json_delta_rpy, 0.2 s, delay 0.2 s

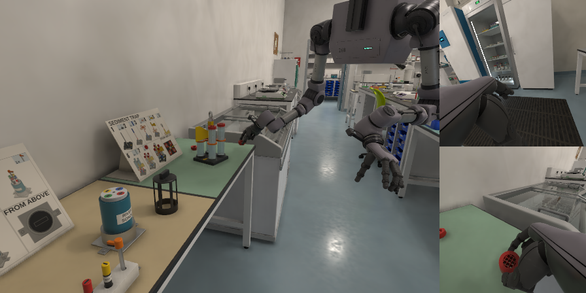R 313 -509 858, 51 -16 -84, -38 -92 -5, 23, tips 14 19 124, 23 70 126, 5 44 69, -11 40 61, -27 37 56. L 325 315 931, 44 12 -89, -16 -96 -21, 96, tips 15 12 123, 26 -105 124, 5 -106 125, -16 -106 122, -40 -102 103. Base. Camera 1110 779 1284, -43 -86 -29, -89 45 0

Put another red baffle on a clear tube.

{"right": {"position": {"x": 1.5, "y": -0.3, "z": 1.0}, "grip": 0.08, "middle": {"middle_x": 0.0, "middle_y": 0.0, "middle_z": -1.0}, "ring": {"ring_x": 0.0, "ring_y": 0.6, "ring_z": -1.1}, "little": {"little_x": 0.0, "little_y": 0.5, "little_z": -1.0}}}
